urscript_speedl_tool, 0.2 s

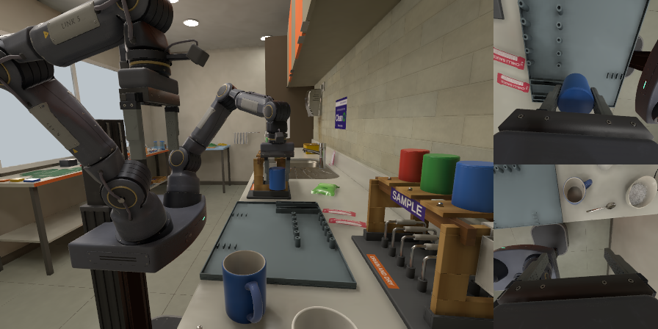R -157 38 407, 0 100 0, -13 0 -99, 110. L 100 190 786, 0 100 0, -99 0 13, 56. Base. Camera 341, -1 18 98, 100 3 0

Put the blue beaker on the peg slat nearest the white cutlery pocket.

speedl(in_tool([0.000, -0.002, -0.001, 0.00, 0.00, 0.00]), a=5) # right
rq_move(0) # right
speedl(in_tool([-0.182, 0.024, -0.136, 0.00, 0.00, 0.00]), a=5) # left
rq_move(133) # left
set_base([0.000, 0.000, 0.00])
